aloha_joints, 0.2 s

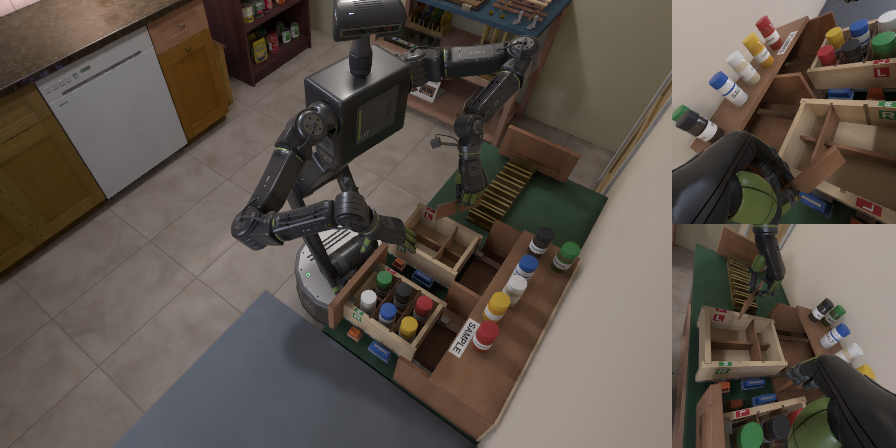R joints 47 63 -23 115 97 -87 -19, 409 -258 264, 0 0 -100, 48 88 0, 96, tips 15 -12 123, 21 106 124, 4 106 125, -13 107 122, -28 104 102. L joints 110 40 -112 129 62 -56 73, 406 67 193, -5 -2 -100, -89 46 4, 0, tips 17 -41 124, 21 -57 123, 5 -55 121, -10 -40 66, -21 -39 60. Torso joints 457. Base. Camera 823 -783 1213, -46 40 -79, 66 75 -1
[1.912, 0.706, -1.960, 2.248, 1.085, -0.983, 1.267, 0.00, 0.017, -0.041, 0.124, 0.021, -0.057, 0.123, 0.005, -0.055, 0.121, -0.010, -0.040, 0.066, -0.021, -0.039, 0.060, 0.825, 1.097, -0.397, 2.002, 1.694, -1.524, -0.329, 1.00, 0.015, -0.012, 0.123, 0.021, 0.106, 0.124, 0.004, 0.106, 0.125, -0.013, 0.107, 0.122, -0.028, 0.104, 0.102, 0.457, 0.000, 0.000, 0.000]

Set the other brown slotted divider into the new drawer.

[1.917, 0.544, -1.916, 2.226, 1.088, -1.126, 1.545, 0.00, 0.018, -0.059, 0.117, 0.021, -0.048, 0.119, 0.005, -0.048, 0.117, -0.010, -0.040, 0.066, -0.021, -0.039, 0.060, 0.822, 1.099, -0.396, 2.003, 1.694, -1.522, -0.330, 1.00, 0.015, -0.012, 0.123, 0.021, 0.106, 0.124, 0.004, 0.106, 0.125, -0.013, 0.107, 0.122, -0.028, 0.104, 0.102, 0.458, 0.000, 0.000, 0.000]
